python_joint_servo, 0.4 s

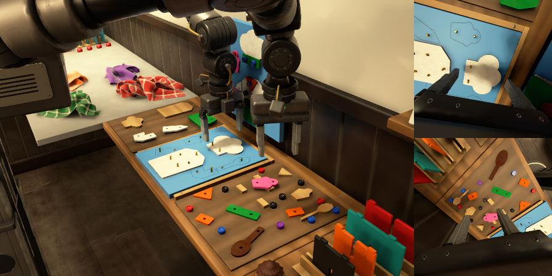R joints 108 37 -126 103 -62 8 82, 522 -312 168, 0 0 -100, -95 32 0, 60. L joints 86 -4 -114 75 -66 2 90, 519 4 61, 1 0 -100, 99 16 1, 103. Torso joints 892. Base. Camera 153 -964 607, 27 83 -48, 94 -34 -6
right.servo_j([1.879, 0.646, -2.206, 1.794, -1.084, 0.143, 1.436])
right.gripper.move(0.060)
left.servo_j([1.506, -0.064, -1.992, 1.316, -1.151, 0.034, 1.564])
left.gripper.move(0.103)
torso.move(0.892)
base.move(0.000, 0.000, 0.000)

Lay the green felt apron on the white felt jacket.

right.servo_j([1.878, 0.647, -2.207, 1.793, -1.083, 0.142, 1.434])
left.servo_j([1.548, 0.181, -2.002, 1.627, -1.138, -0.049, 1.604])
